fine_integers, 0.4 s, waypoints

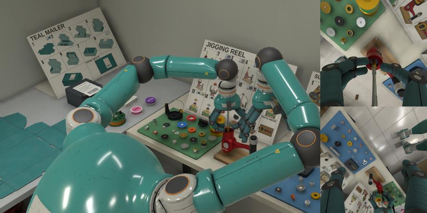R 482 -156 254, 1 0 -100, -90 43 0, 126, tips 0 -75 146, 12 74 147, -12 74 147. L 562 83 108, 0 -1 -100, 79 -62 0, 23, tips 0 22 130, 12 -17 130, -12 -20 131. Base. Camera -536 -1011 1153, 51 69 -52, 77 -63 -8
48214,-15629,25436,-16728,26512,4,12610,0,-7489,14558,1152,7364,14674,-1152,7363,14674,56226,8331,10831,28179,13745,-36,2326,0,2195,12982,1151,-1719,13036,-1151,-1961,13096,0,0,0

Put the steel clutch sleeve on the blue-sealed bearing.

48211,-15643,25383,-16718,26489,6,12610,0,-7487,14560,1152,7360,14675,-1151,7360,14675,56243,8342,11258,28296,13650,-35,2648,0,2277,12984,1152,-2142,13033,-1152,-2169,13096,-18,13,2
